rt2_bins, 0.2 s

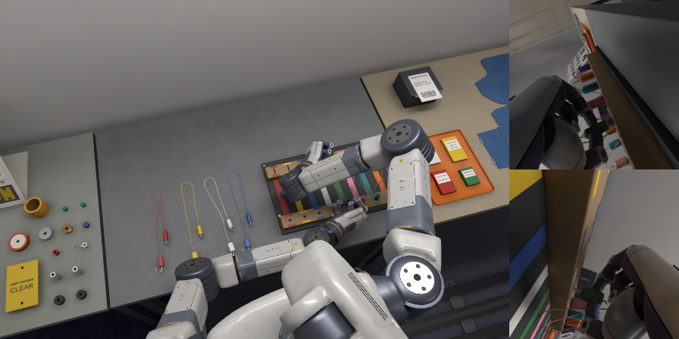R 516 -359 862, -9 -92 -38, 99 -10 1, 4, tips 18 34 106, 18 59 108, 7 45 63, -10 43 56, -22 43 50. L 365 -337 860, 85 -41 -35, 43 90 -2, 1, tips 18 -35 107, 18 -56 109, 7 -45 63, -10 -43 56, -22 -41 51. Base. Camera 44 86 1936, 43 -16 -89, -34 -94 0

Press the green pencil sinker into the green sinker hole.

0 128 128 126 128 128 128 255 128 126 129 128 130 129 128 129 127 128 128 128 128 128 128 129 128 127 128 128 128 255 128 128 128 128 128 128 128 128 128 128 128 128 128 128 128 128 128 128
